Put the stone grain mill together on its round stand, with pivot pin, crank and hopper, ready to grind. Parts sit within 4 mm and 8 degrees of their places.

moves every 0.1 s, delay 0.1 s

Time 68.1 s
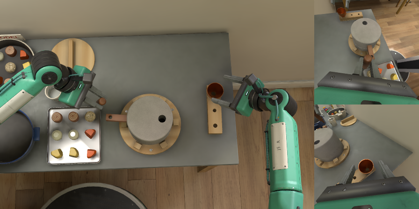C578 R557817331433563538548499588073e579759221 L466800316561576478466500406021e361787273

L506493494497485488500
L506493494498485488500
L506494493499487489500
L505495493499489491500
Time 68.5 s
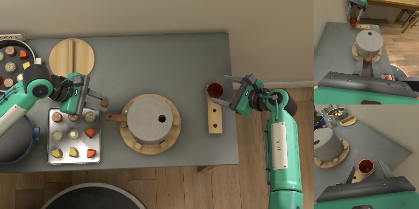C578 R556817331433563538548499588073e579759221 L469798314577563490487500401021e359793260

L505496494499492493500
L504497494500495496500
L502498496500498498500
hold
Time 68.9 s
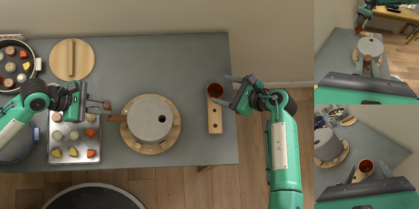C578 R557817331433563538548499588073e579759221 L471796311582557498497500400021e360796254

hold
L498502495
L498506491
L499507491
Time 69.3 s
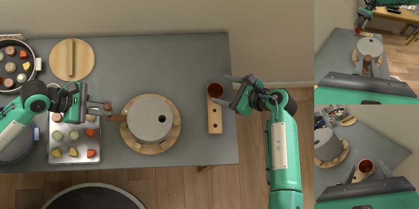C578 R556817331433563538548499588073e579759221 L471797310582557498497500400021e359796252

L499508494
L499509496
L499510498
L499509499
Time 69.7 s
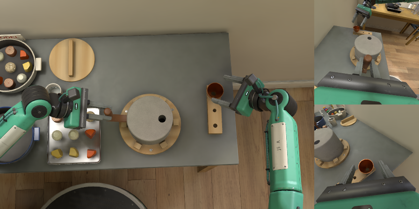C578 R557817331433563538548499588073e579759221 L471801308582557498497500400021e359797250

L499506499
L499503499
hold
hold
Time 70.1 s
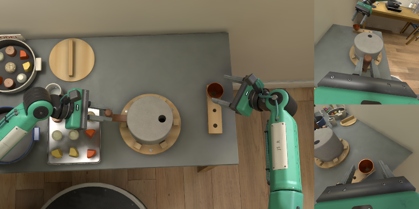C578 R556817331433563538548499588073e579759221 L471804308582557498497500400021e359797249

hold
L498502500
L498504500
L499505499e498499501
L499504499
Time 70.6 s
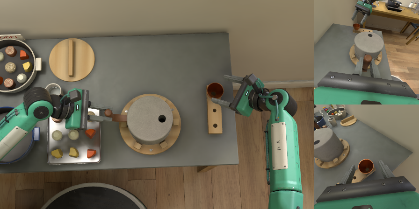C578 R557817331433563538548499588073e579759221 L471805308583556497497500400021e358797249

L500501500
L501500499
L502500499
hold
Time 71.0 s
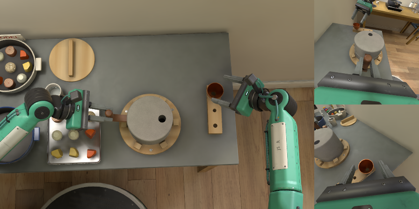C578 R556817331433563538548499588073e579759221 L471806308582557498497500400021e358797249

hold
L501501499
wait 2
L501499499
L501498499
L502497499
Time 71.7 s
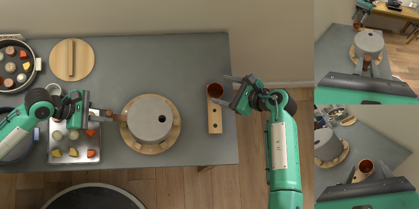C578 R556817331433563538548499588073e579759221 L472806308582557498497500400021e358797250

hold
hold
hold
hold
